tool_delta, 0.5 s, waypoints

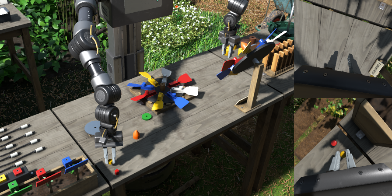R -151 1081 1039, 2 96 -26, -100 0 -9, 18. L 439 974 1734, 0 100 0, 61 0 -80, 32. Base. Camera 1119, 0 59 81, 100 0 0

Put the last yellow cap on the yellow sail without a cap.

R441472440507499475482 L500500500 B500500500
